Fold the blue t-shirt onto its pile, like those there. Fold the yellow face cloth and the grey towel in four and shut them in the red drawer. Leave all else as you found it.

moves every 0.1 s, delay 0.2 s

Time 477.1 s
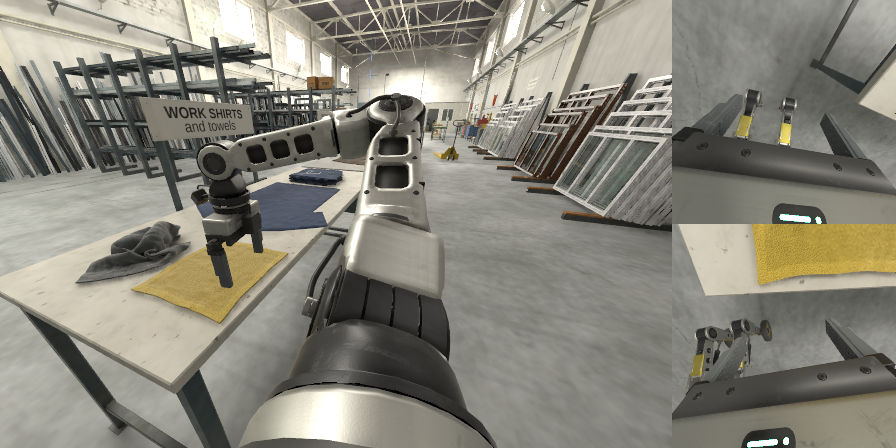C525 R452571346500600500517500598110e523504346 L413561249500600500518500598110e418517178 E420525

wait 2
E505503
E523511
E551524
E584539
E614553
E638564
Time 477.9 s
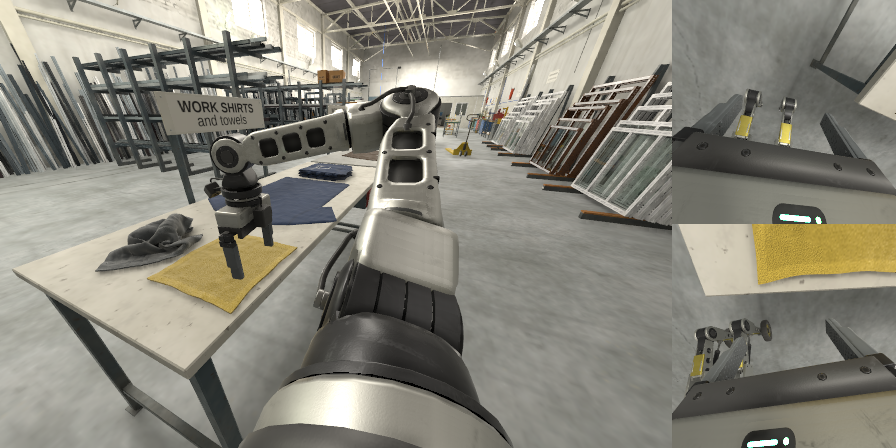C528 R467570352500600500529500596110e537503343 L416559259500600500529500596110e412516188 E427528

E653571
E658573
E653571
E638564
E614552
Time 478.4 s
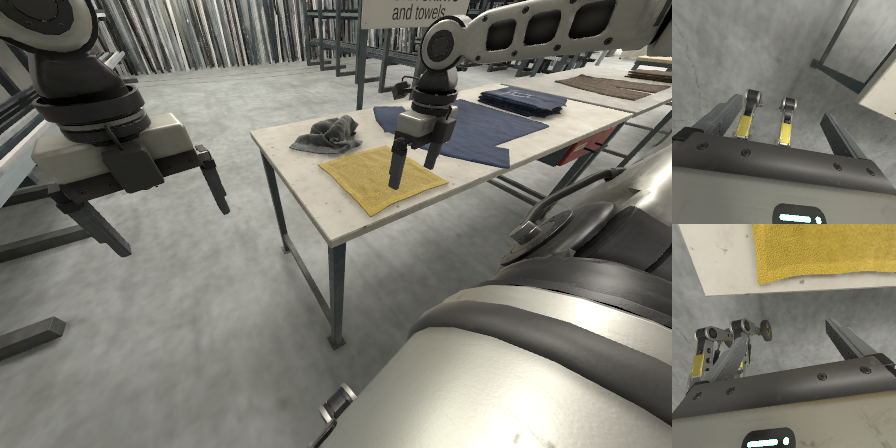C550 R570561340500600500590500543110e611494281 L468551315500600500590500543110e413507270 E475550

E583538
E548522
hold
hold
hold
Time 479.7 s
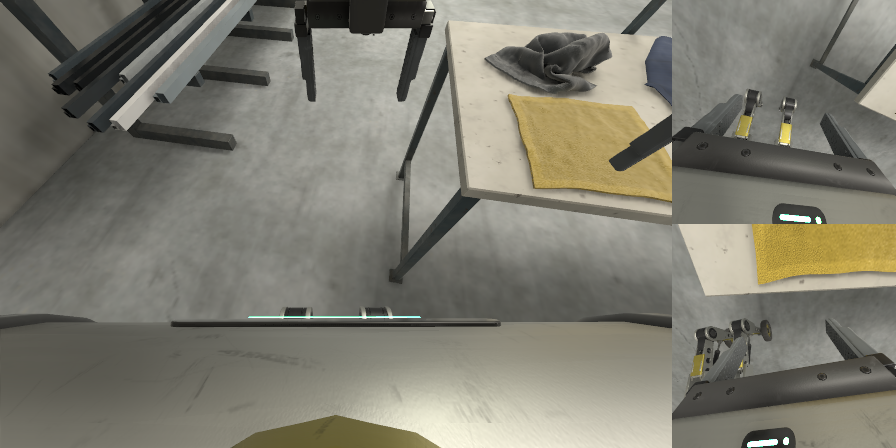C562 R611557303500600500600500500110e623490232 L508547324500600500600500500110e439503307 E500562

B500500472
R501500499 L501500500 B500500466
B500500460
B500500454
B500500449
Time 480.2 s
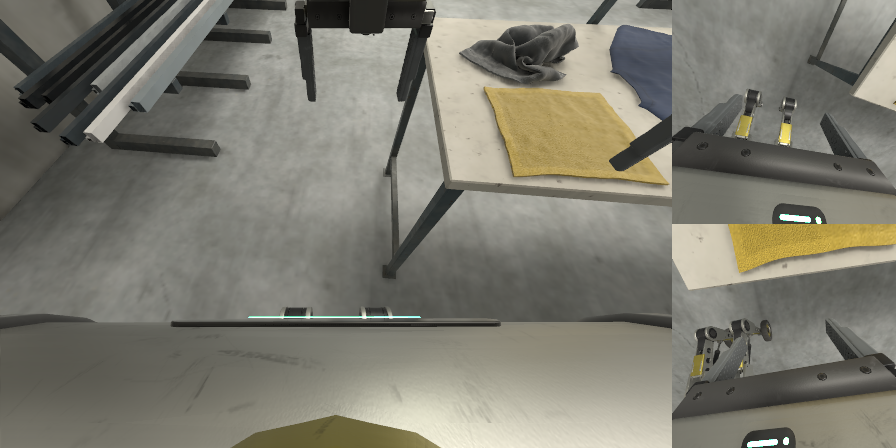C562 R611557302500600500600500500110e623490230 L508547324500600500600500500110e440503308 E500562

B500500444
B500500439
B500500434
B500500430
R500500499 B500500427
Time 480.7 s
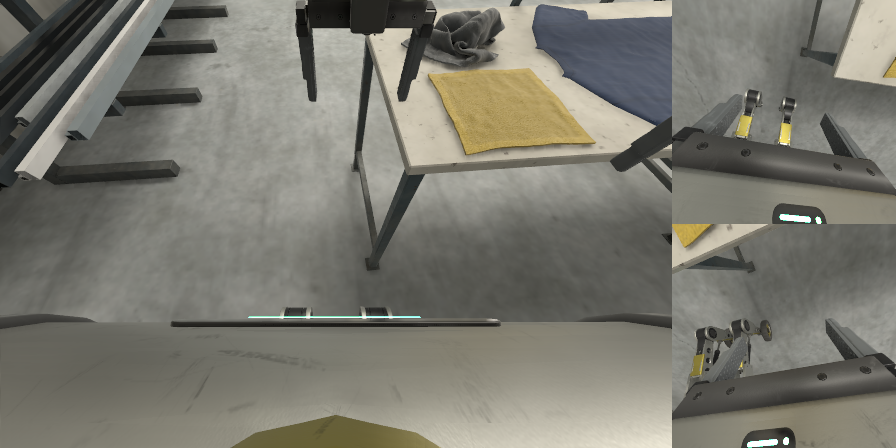C562 R611557302500600500600500500110e623490229 L508547324500600500600500500110e441503308 E500562

B500500424
L501500500 B500500421
B500500419
B500500417
B500500415
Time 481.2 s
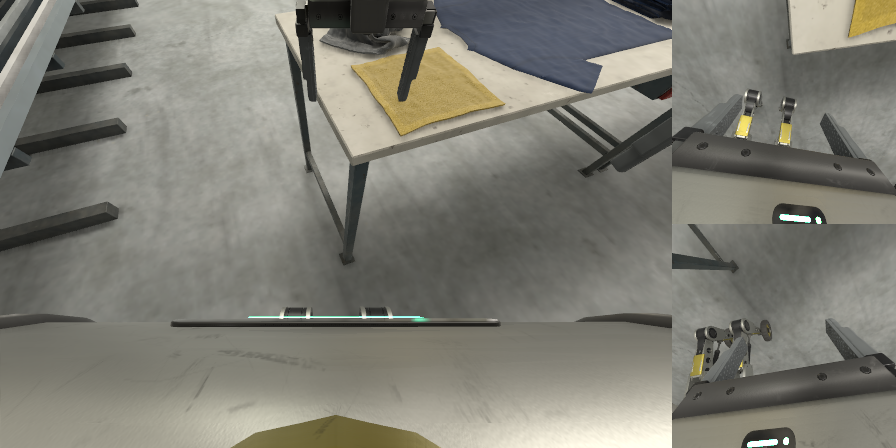C562 R611557302500600500600500500110e623490228 L508547324500600500600500500110e442503309 E500562

B500500413
B500500413
B500500413
B500500413
B500500414
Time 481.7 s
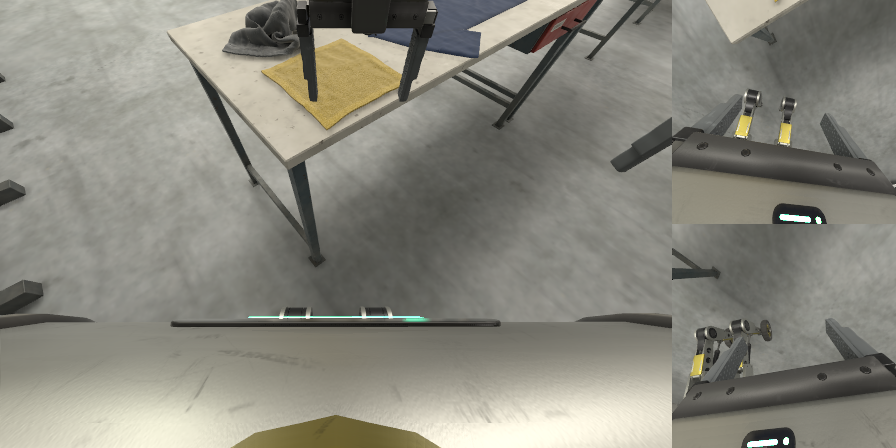C562 R611557302500600500600500500110e623490228 L508547324500600500600500500110e442503309 E500562

B500500416
B500500418
B500500419
B500500422
B500500425
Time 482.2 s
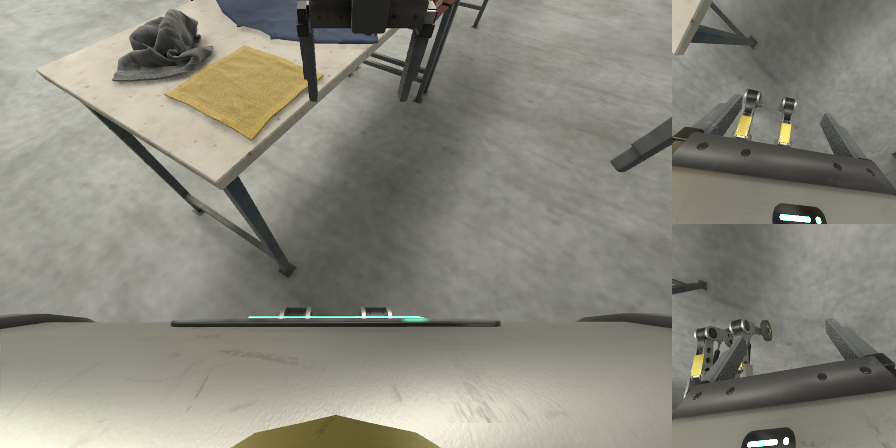C562 R611557302500600500600500500110e623490228 L508547324500600500600500500110e442503309 E500562

R500500500 B500500429
B500500433
B500500437
L499500500 B500500441
B500500446
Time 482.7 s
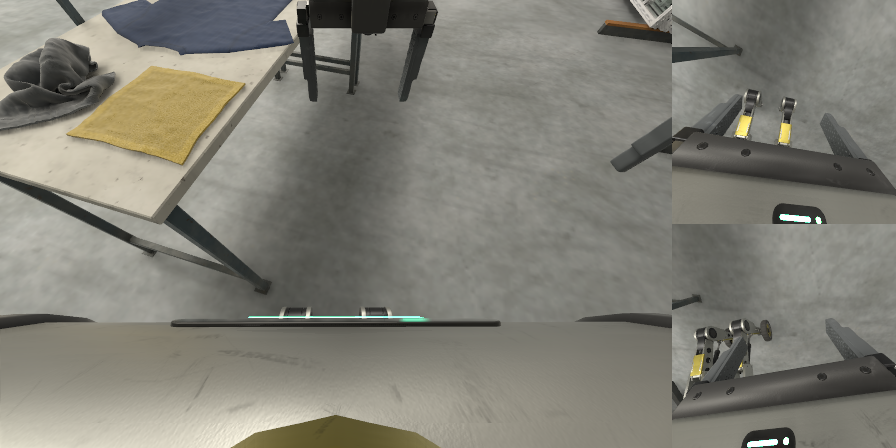C562 R611557302500600500600500500110e623490229 L508547324500600500600500500110e441503308 E500562

B500500451
B500500457
R500500501 B500500463
B500500469
B500500474
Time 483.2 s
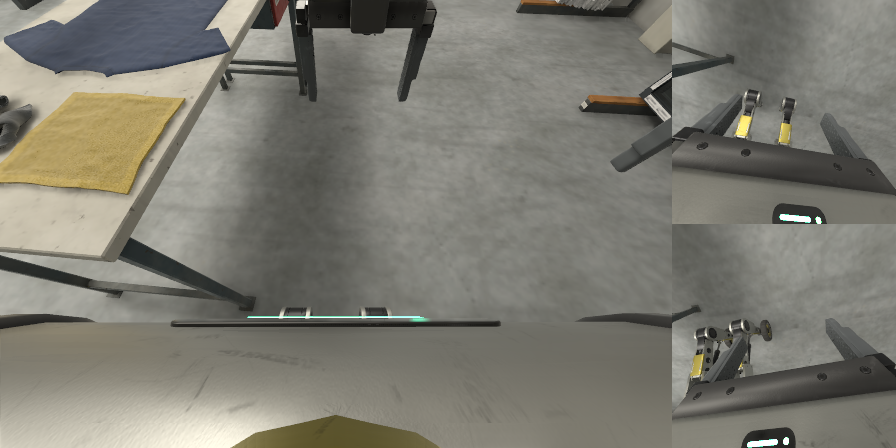C562 R611557302500600500600500500110e623491231 L508547324500600500600500500110e440503308 E500562

R499500500 B500500480
L499500500 B500500487
R499500501 B500500494
B501500498
B504500500
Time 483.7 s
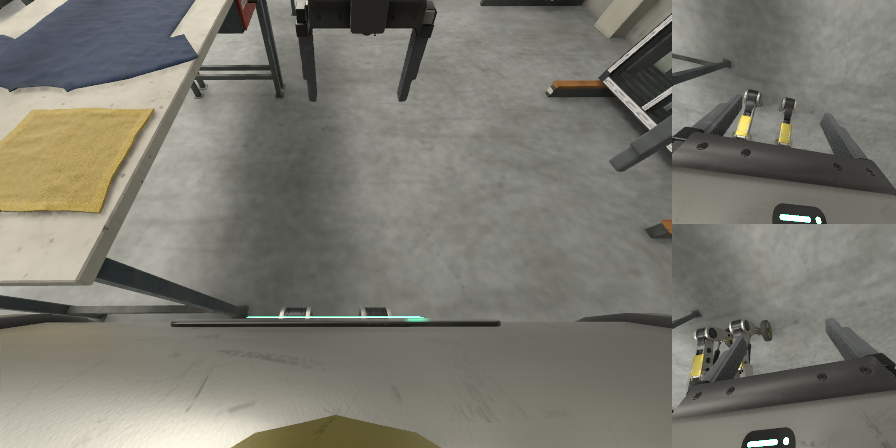C562 R611557303500600500600500500110e623491232 L508547324500600500600500500110e439503307 E500562

L500500500 B509500500
B513500500
B518500500
B522500500
B526500499
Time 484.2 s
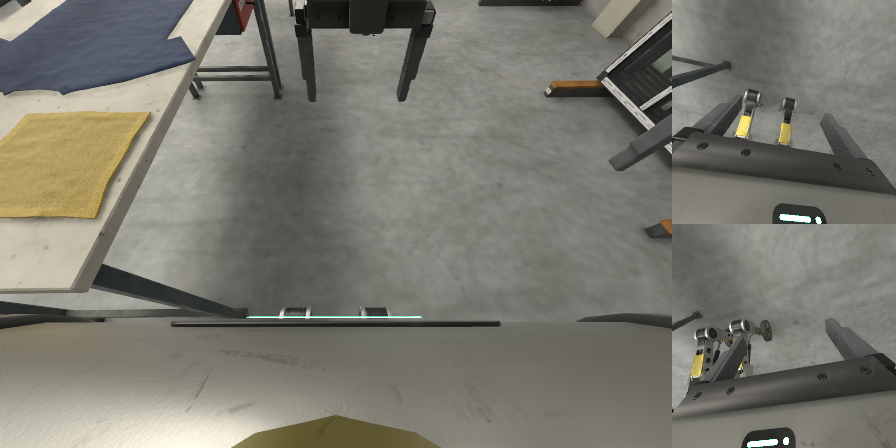C562 R611557303500600500600500500110e623491234 L508547324500600500600500500110e439503308 E500562

B530500499
B534500500
B538500500
B542500499
B546500499
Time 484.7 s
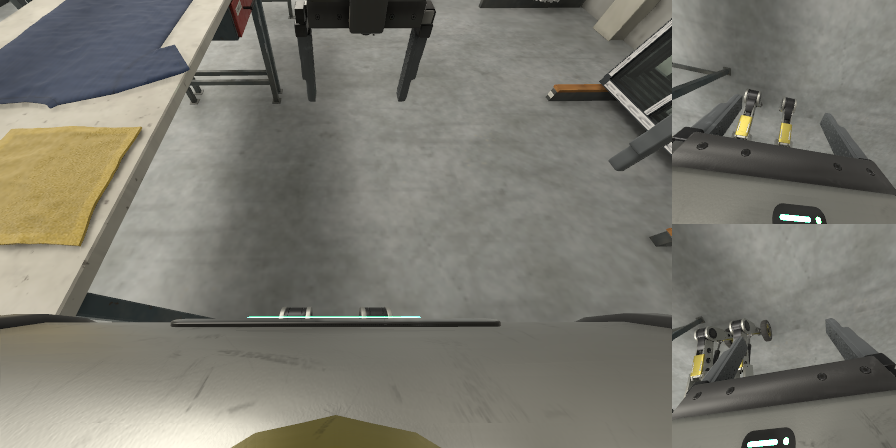C562 R611557303500600500600500500110e623491235 L508547324500600500600500500110e439503309 E500562

B549500499
B553500499
B556500499
B559500499
B561500499
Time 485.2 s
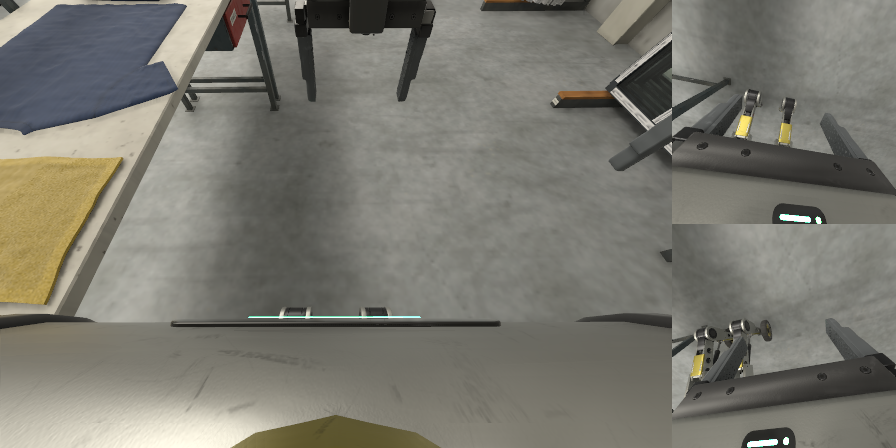C562 R611557303500600500600500500110e623491236 L508547324500600500600500500110e439503310 E500562

B564500499
B566500499
B568500499
B570500499
B572500499
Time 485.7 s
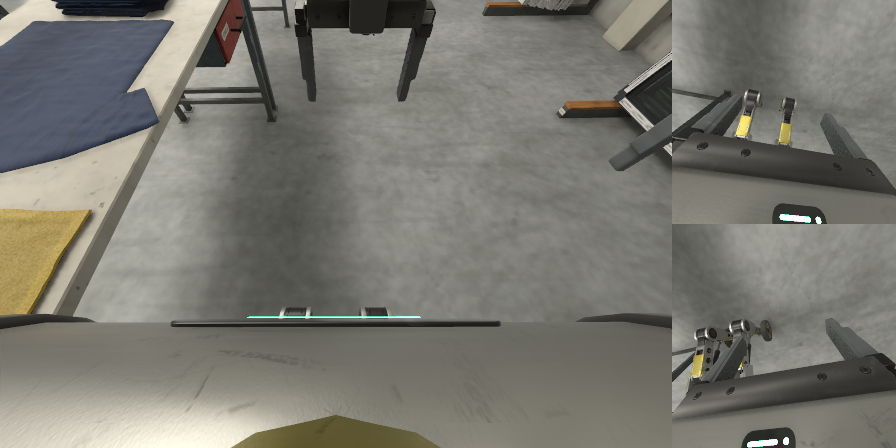C562 R611557303500600500600500500110e623491236 L508547324500600500600500500110e439503310 E500562

B574500499
B575500499
B576500499
B576500499
B577500499
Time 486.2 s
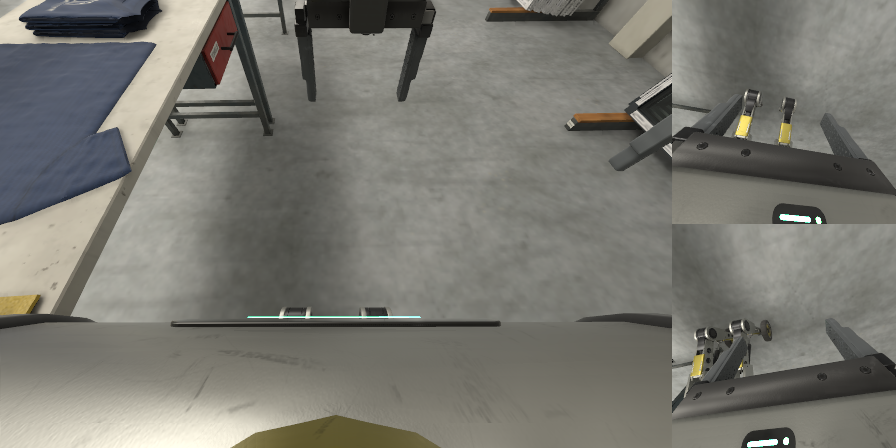C562 R611557303500600500600500500110e623491237 L508547324500600500600500500110e439503311 E500562

B577500499
B577500499
B577500499
B576500499
B575500499
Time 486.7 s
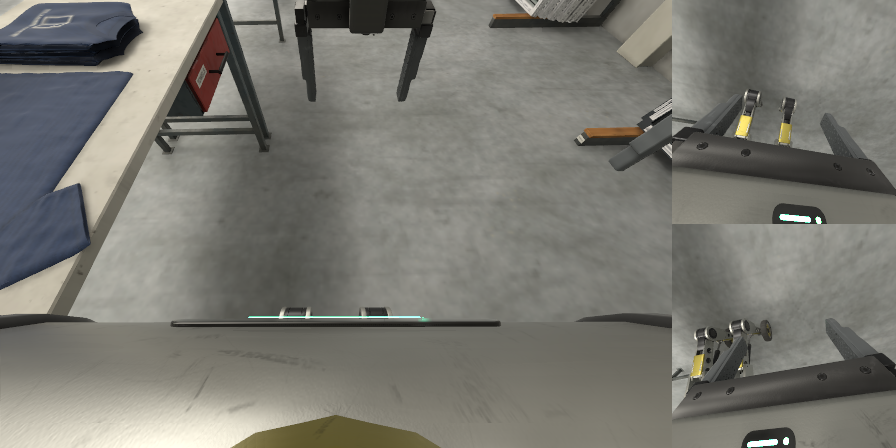C562 R611557303500600500600500500110e623491237 L508547324500600500600500500110e439503311 E500562

B574500499
B573500499
B572499499
B570499499
B568500499
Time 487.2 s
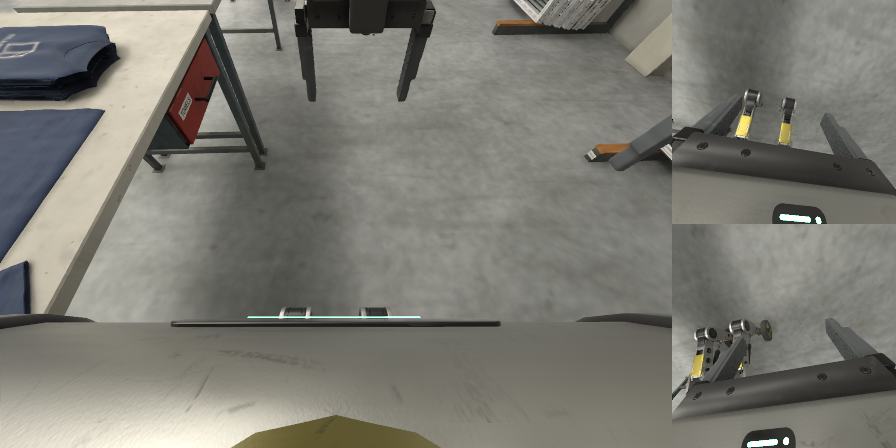C562 R611557303500600500600500500110e623491236 L508547324500600500600500500110e439503311 E500562

B565500499
B563500499
B560500499
B557500499
B554500499
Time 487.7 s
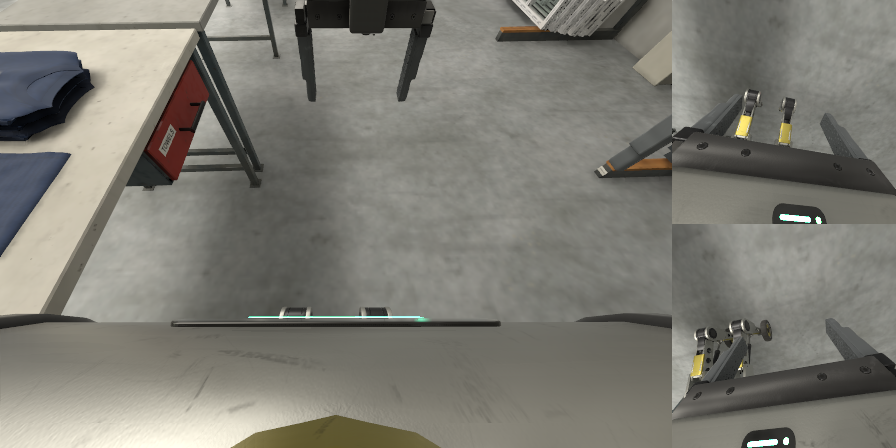C562 R611557303500600500600500500110e623491236 L508547324500600500600500500110e439503310 E500562

B551500499
B548500499
B545500499
B541500500
B537500500
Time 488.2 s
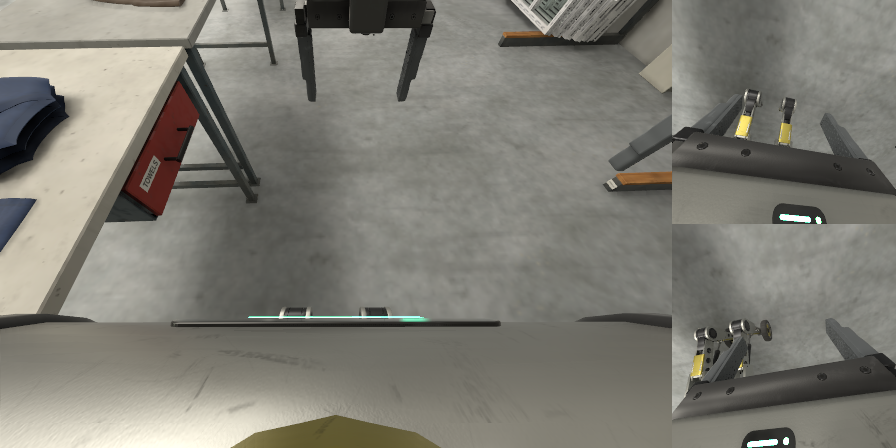C562 R611557303500600500600500500110e623491235 L508547324500600500600500500110e439503309 E500562

B532500499
B528500499
B524500500
B521500500
B516500500
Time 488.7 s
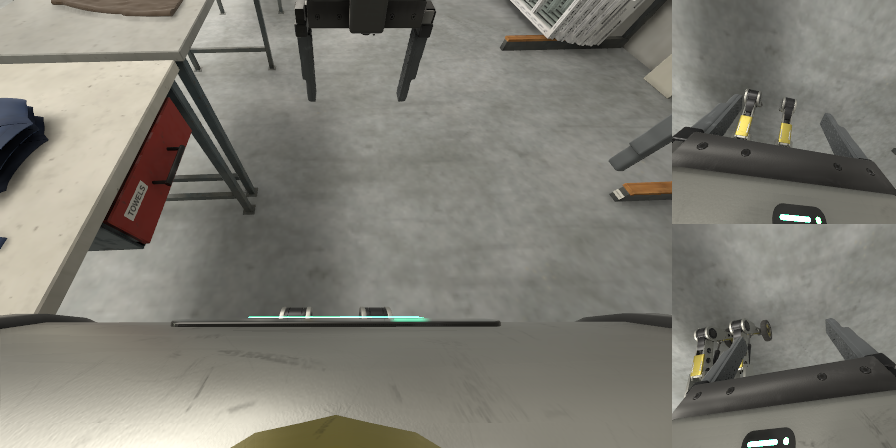C562 R611557303500600500600500500110e623491234 L508547324500600500600500500110e439503308 E500562

B512500500
B507500500
hold
B500500503
B500500509
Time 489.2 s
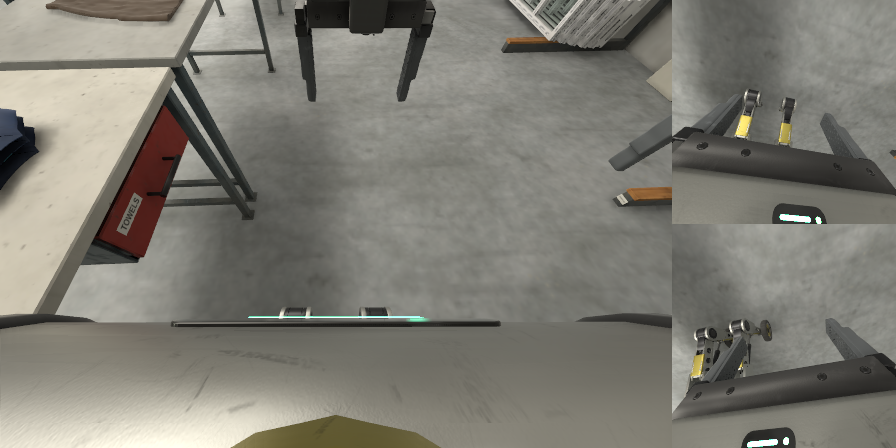C562 R611557303500600500600500500110e623491232 L508547324500600500600500500110e439503307 E500562

B500500517
B500500525
L499500500 B500500531
B500500538
R499500501 B500500544
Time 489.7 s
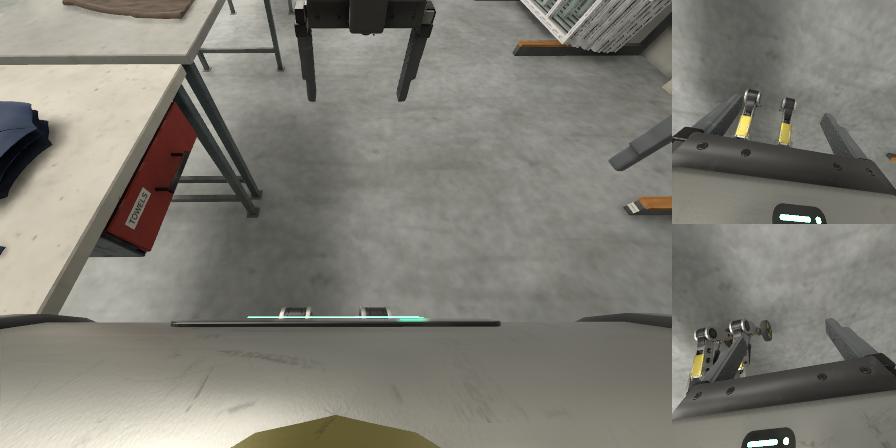C562 R611557303500600500600500500110e623491233 L508547324500600500600500500110e439503307 E500562

B500500550
B500500556
B500500561
B500500566
L499500500 B500500570
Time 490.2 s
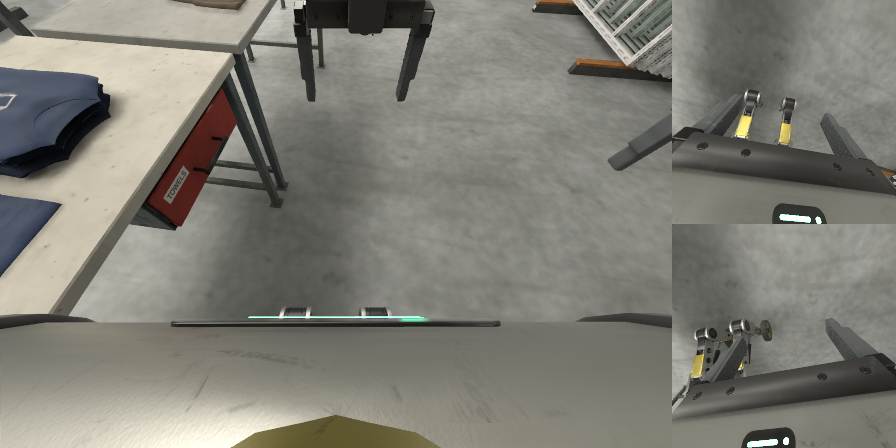C562 R610557303500600500600500500110e622491236 L508547324500600500600500500110e436504305 E500562

B500500574
B500500578
R500500501 B500500581
B500500583
B500500584
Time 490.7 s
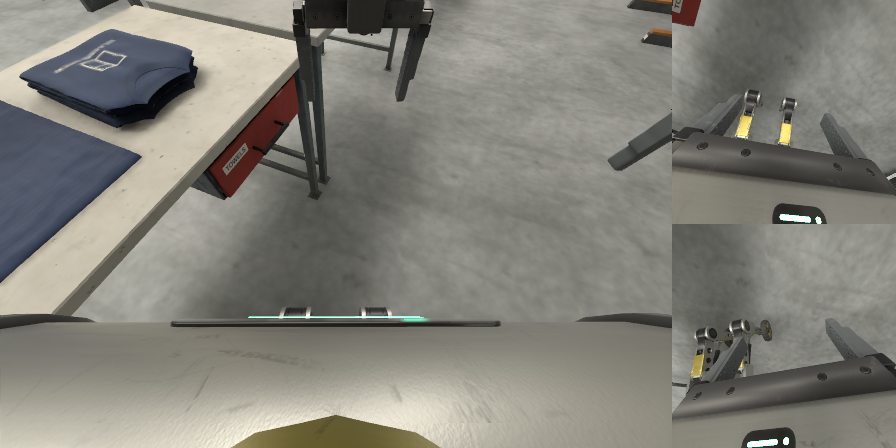C562 R610557303500600500600500500110e622491237 L507547324500600500600500500110e436504305 E500562

B500500585
B500500586
B500500586
B500500585
B500500583
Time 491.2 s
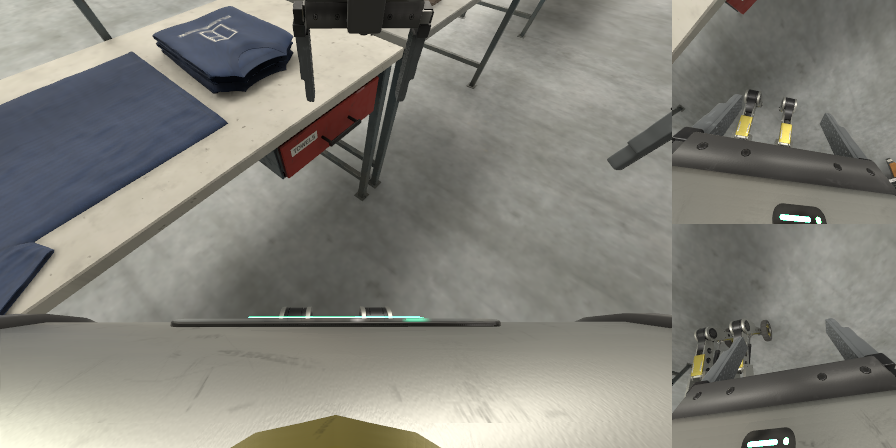C562 R610557303500600500600500500110e622491237 L507547324500600500600500500110e436504305 E500562

B500500581
B500500579
B500500576
B500500573
B500500569
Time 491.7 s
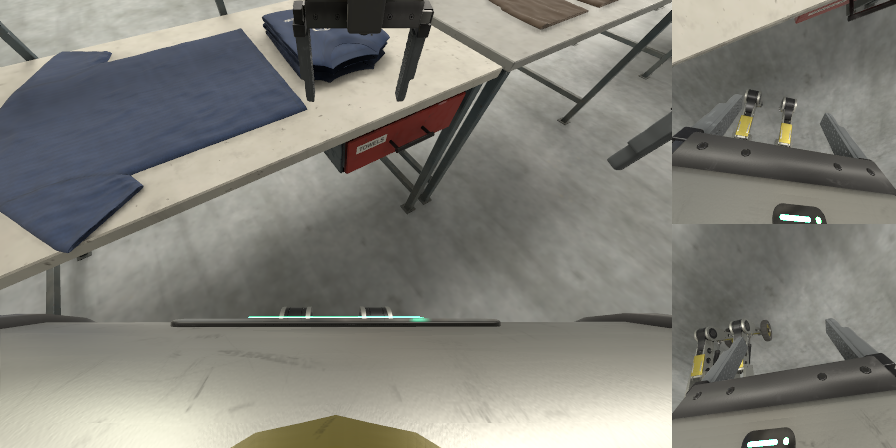C562 R610557303500600500600500500110e623491236 L507547324500600500600500500110e436504305 E500562

B500500564
B500500558
R500500499 B500500553
L501500500 B500500547
B500500541
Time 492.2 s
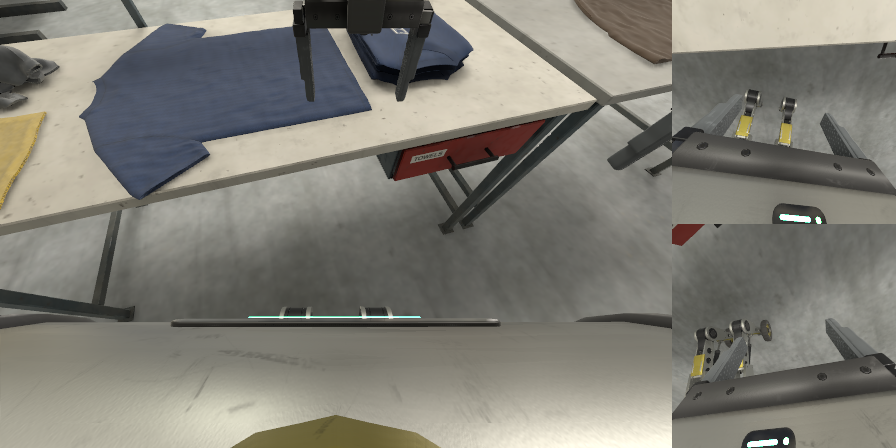C562 R610557303500600500600500500110e623491235 L507547324500600500600500500110e437504305 E500562

B500500535
B500500528
B500500521
R501500499 B500500514
L501500500
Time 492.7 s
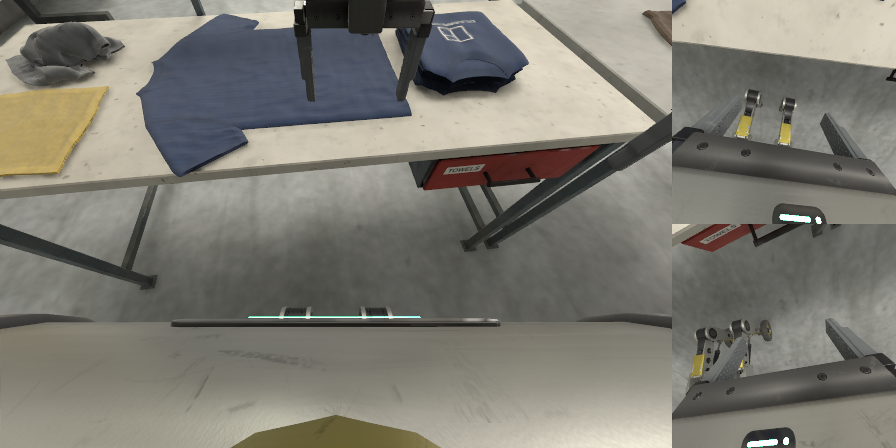C562 R610557303500600500600500500110e623491234 L508547324500600500600500500110e438504306 E500562

hold
hold
hold
hold
R500497500 L500497500
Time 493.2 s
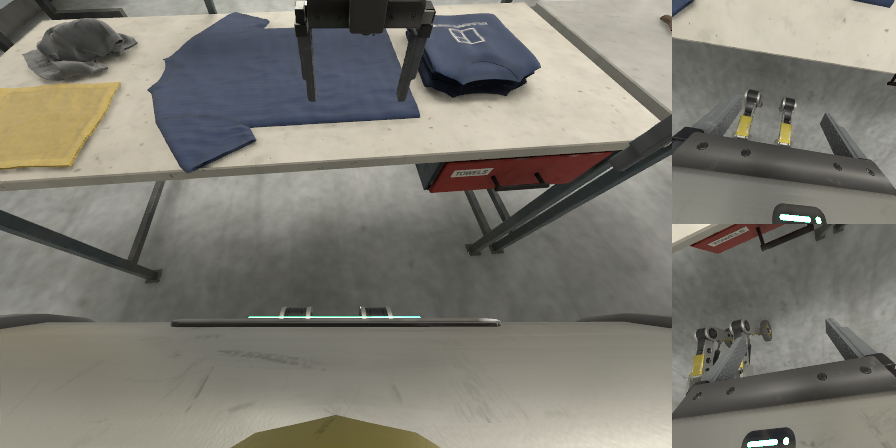C562 R611557303500600500600500500110e623491233 L508547324500600500600500500110e439504307 E500562

R500491500e500491500 L500491500e500491500
R500482500e500482500 L500482500e500482500
R500476500e500477500 L500476500e500477500
R500474500e499477500 L500474500e500476500
R500475500e499478500 L500476500e500477500
R500478500e500479500 L500478500e500479500
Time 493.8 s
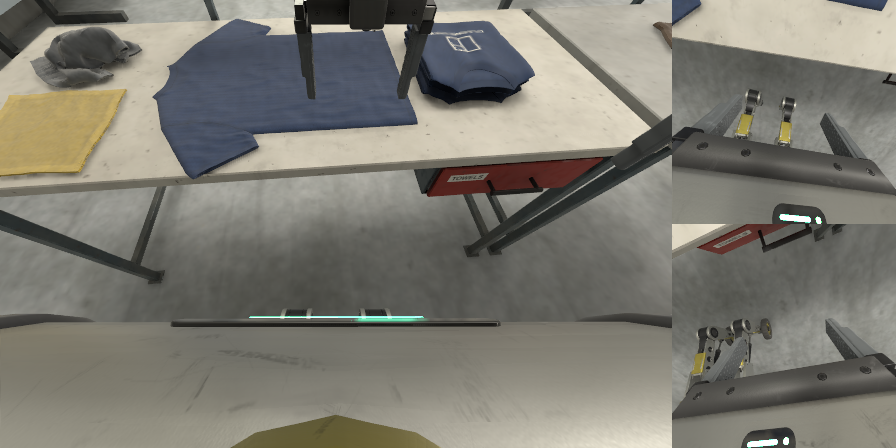C562 R611556303500600500600500500110e623489232 L508546324500600500600500500110e439502307 E500562

R500480500e500479500 L500480500e500480500
R500481500e500480500 L500480500e500480500
R500482500e500481501 L500482500e500481500
R500487500e501482501 L500486500e499483501
R500494500 Le499490501
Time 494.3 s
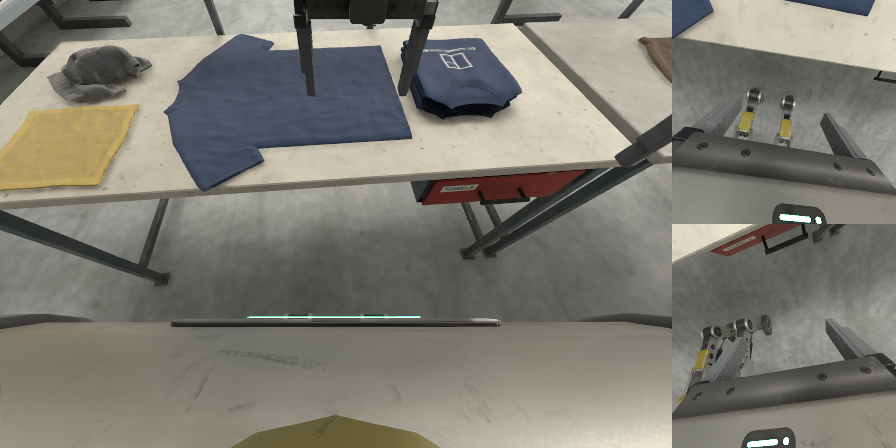C562 R611556303500600500600500500110e622489232 L508545324500600500600500500110e439502307 E500562

hold
hold
hold
hold
B502500500
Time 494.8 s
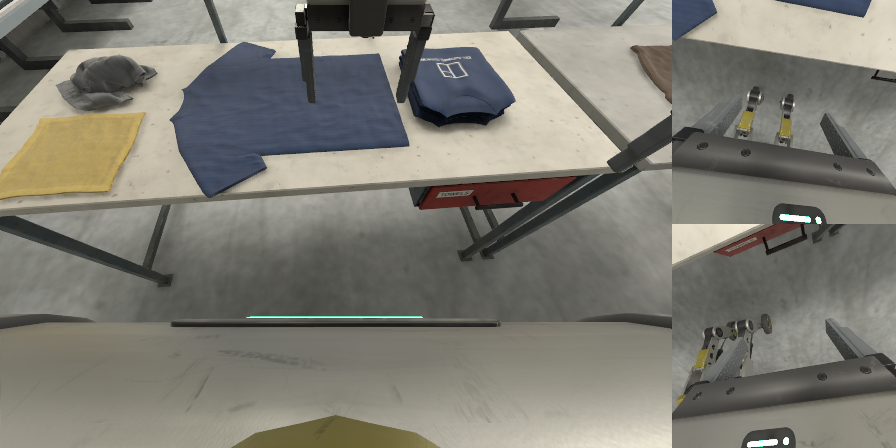C562 R611558303500600500600500500110e623491232 L508548324500600500600500500110e439504307 E500562

B511500500
B526500500
B540500500
B547500500
B544500500
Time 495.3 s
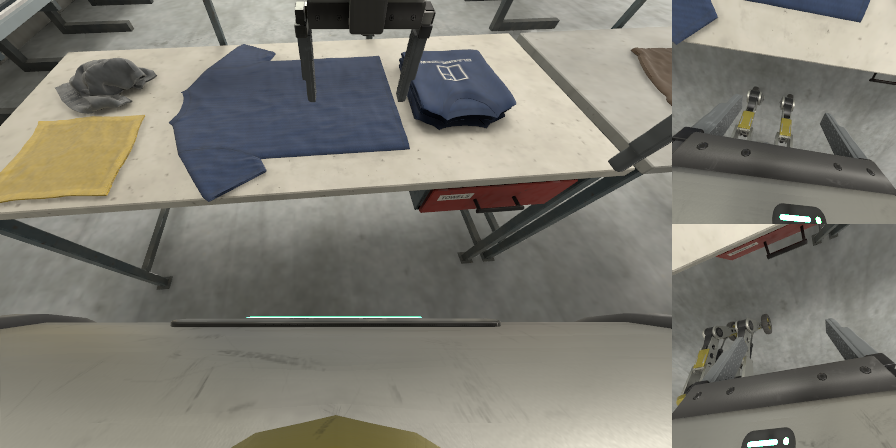C562 R611557303500600500600500500110e623491236 L508547324500600500600500500110e439504310 E500562

B532500500
B515500500
R500499498
hold
hold
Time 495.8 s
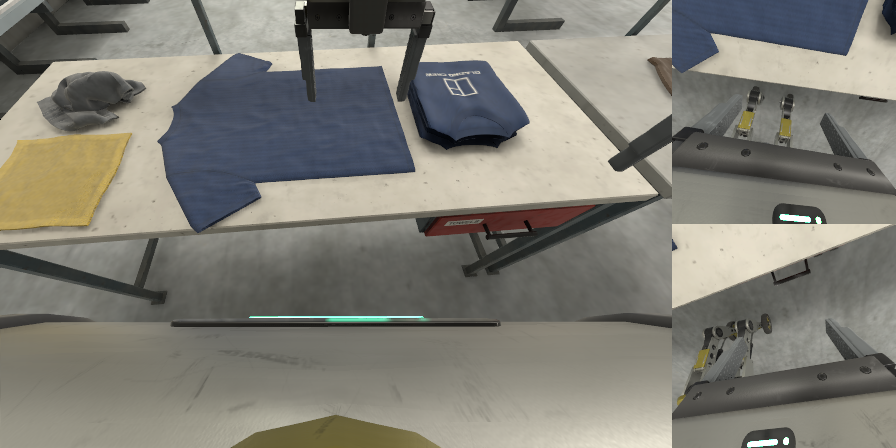C562 R611558302500600500600500500110e623490232 L508548324500600500600500500110e439504306 E500562

hold
hold
hold
L486504500500506500495
L472508500500511500490
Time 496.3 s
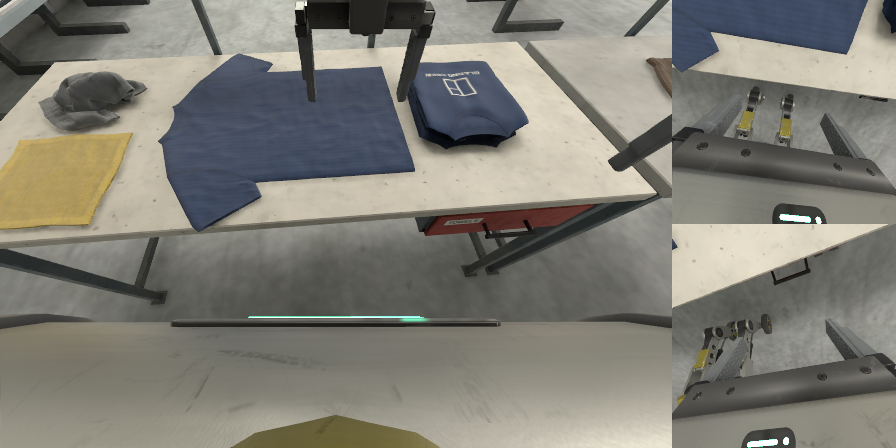C562 R611558303500600500600500500110e623491233 L508547324500600500600500500110e439504307 E500562

L465510500500513500500
L467510499500514500495
L468511500500514500500
L468512500500514500495
L468513499500513500500
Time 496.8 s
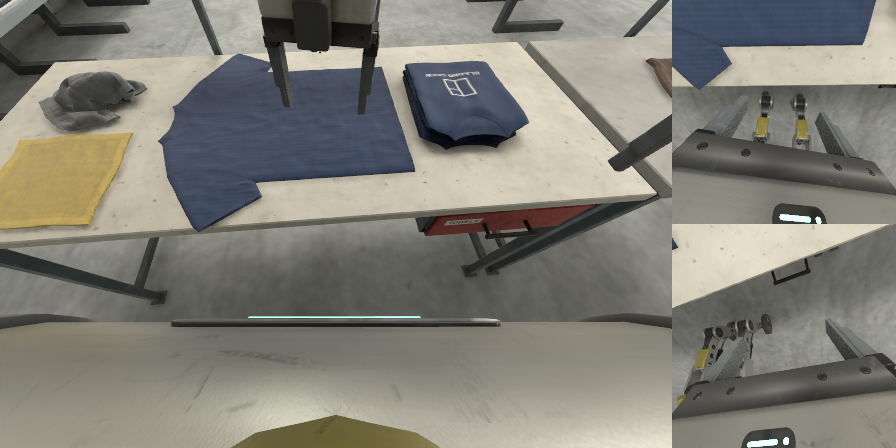C562 R611558303500600500600500500110e623491233 L493552324500600500598500479095e423509305 E500562

L469513499500513501495
L469514499500514501500e473507488
L470515499499514500495
L470515499500513500500
L470515498500513500495
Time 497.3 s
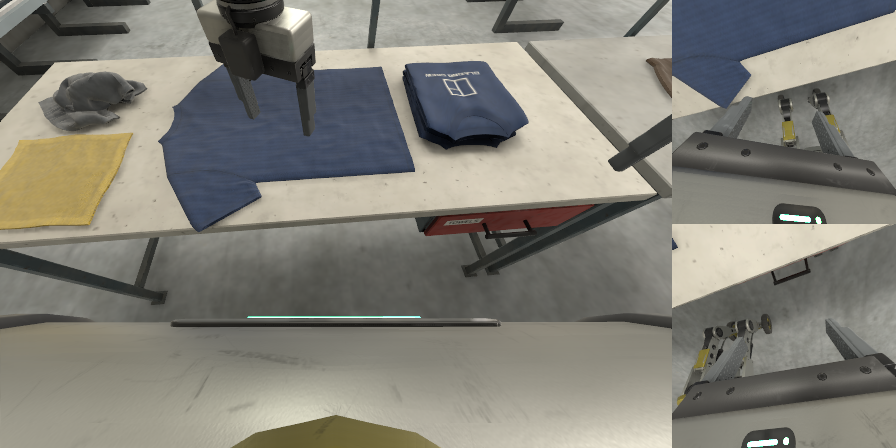C562 R611558303500600500600500500110e623491233 L476559323500600500589500455080e407514299 E500562

L471516497500515500500
L472518498500516500495
L472518498500517501500
L472519498500517501495
L472520497500517500500
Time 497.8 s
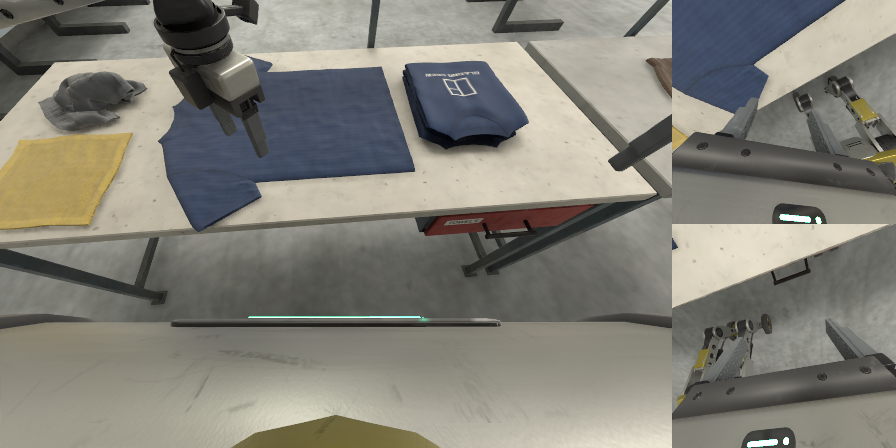C562 R611558303500600500600500500110e623491233 L461568322501600500574500433070e395520290 E500562

L472522498500516500495
L473523498500516500500
L474523497500517500495
L474524498500517500500e486504481
L473525498500517501495
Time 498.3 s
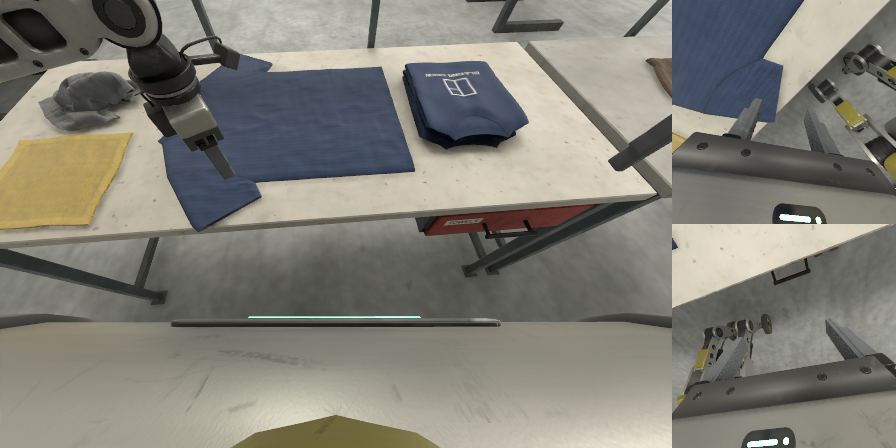C562 R611558303500600500600500500110e623491233 L446579321501600500550500413055e385526280 E500562

L474525498500517501500
L475527498500517500495
L475528498500516500500
L477526498500515500500
L486516498500510500500
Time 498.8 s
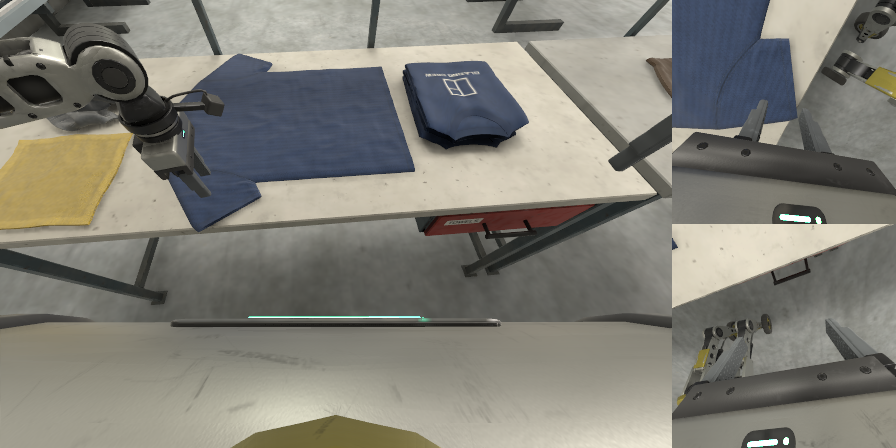C562 R611558303500600500600500500110e623491233 L433593320500600500520500402045e380529270 E500562

L495505500
hold
L500500500
hold
R501501500
R502503501500499501500
R503505503501498502500e505510499
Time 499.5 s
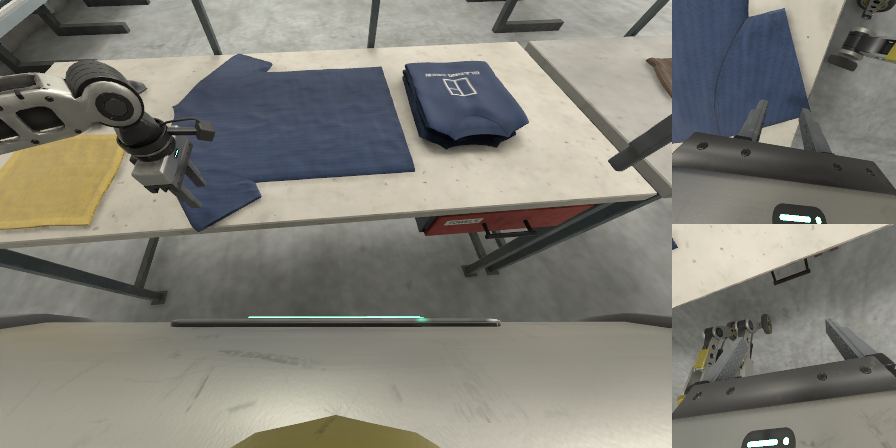C562 R611558303500600500600500500110e623491233 L427599319500600500509500400045e379530268 E500562

R505507504502497503500e508517498
R506511505502497504500e509521499
R506515507502495505500e510524501
R505519509503494506500e510529503
R503522511503492507500e510534505
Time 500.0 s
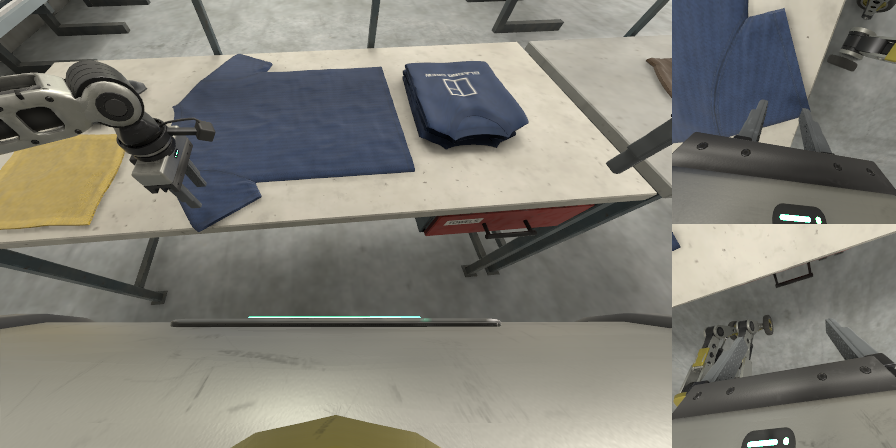C562 R613562305495600502600505505110e627499233 L427599319500600500509500400045e378530268 E500562

R501526513503490507500e509538509
R496529516502489506500e508542514
R491532520502487506500e504543519
R485533523503484506500e501543524
R479534525503482506500e498542527
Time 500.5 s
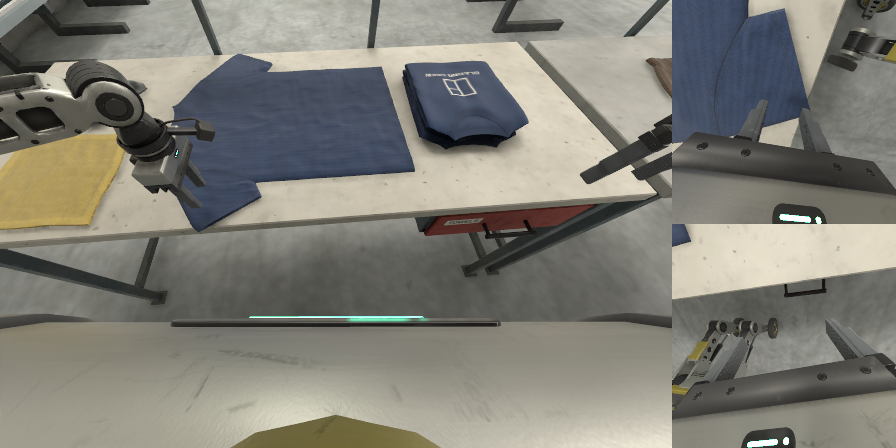C562 R613575312482598505596517523110e631521239 L427599319500600500509500400045e378530268 E500562

R472532528503480505500e493539533
R465529531503478503500e488536540
R460527532503476502500e484531542
R457523533504475501500e480526544
R454518533504474499500e476521545 L500500500
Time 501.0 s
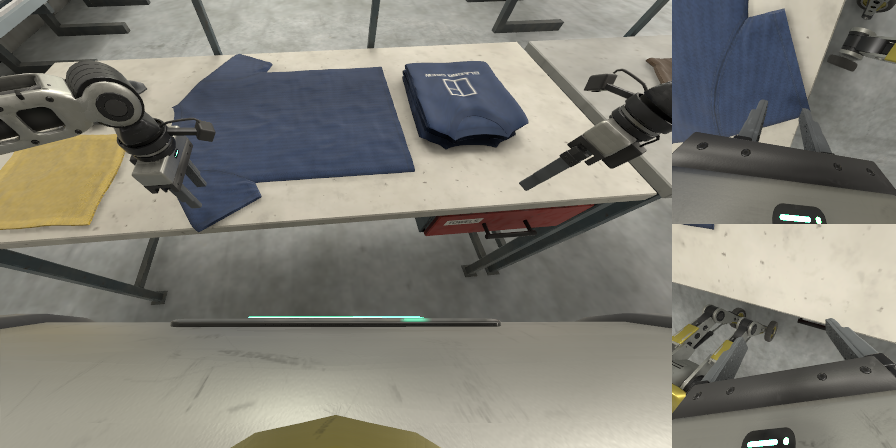C562 R598592326472596500579523556110e626541257 L427599319500600500509500400045e378530268 E500562

R452512532504474497500e472516545
R452507530505474496500e470509544
R454503528505474495500e469503541
R457499526505475494500e469499538
R460496524505477493500e469496534
